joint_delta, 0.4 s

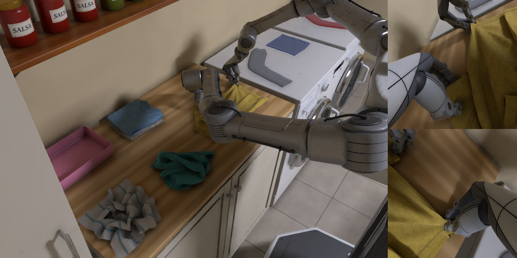R joints 83 60 -114 69 -72 39 -162, 681 -354 27, -34 -1 -94, 94 3 -34, 0, tips 17 42 135, 26 54 136, 8 55 137, -11 51 131. L joints 72 11 -70 56 81 -44 -16, 740 -137 16, 2 -2 -100, -37 93 -3, 40, tips 14 -24 133, 24 -78 134, 6 -82 134, -11 -82 131. Torso joints 767. Base. Camera 128 864 915, 41 -63 -67, -84 -54 0

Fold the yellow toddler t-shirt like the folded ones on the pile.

R501500500501499500501500t506542477i492476488m497485491r500500500 L493502502505497511498460t502475495i499517498m500514498r500511500
